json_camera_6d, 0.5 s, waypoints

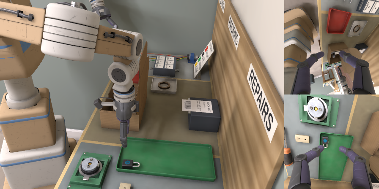R -51 131 813, -2 83 55, 4 -55 83, 40, tips 0 -29 146, 0 28 147. L -159 -255 1206, 26 96 9, 96 -25 -15, 40, tips 0 29 146, 0 -28 146. Base. Camera 1463, 1 -83 -55
{"right": {"position": [-0.051, 0.131, 0.813], "rotation": [-0.999, -0.038, 0.029, 0.045, -0.552, 0.833], "gripper": 0.040, "thumb": [0.000, -0.029, 0.146], "index": [0.000, 0.028, 0.147]}, "left": {"position": [-0.159, -0.255, 1.206], "rotation": [0.125, -0.130, 0.984, 0.957, -0.248, -0.154], "gripper": 0.040, "thumb": [0.000, 0.029, 0.146], "index": [0.000, -0.028, 0.146]}, "base": [0.000, 0.000, 0.000]}

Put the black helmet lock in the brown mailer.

{"right": {"position": [-0.044, 0.177, 0.813], "rotation": [-0.999, -0.025, 0.020, 0.031, -0.549, 0.835], "gripper": 0.041, "thumb": [0.000, -0.029, 0.146], "index": [0.000, 0.029, 0.147]}, "left": {"position": [-0.159, -0.255, 1.206], "rotation": [0.125, -0.131, 0.984, 0.957, -0.247, -0.154], "gripper": 0.040, "thumb": [0.000, 0.029, 0.146], "index": [0.000, -0.028, 0.146]}, "base": [0.000, 0.000, 0.000]}
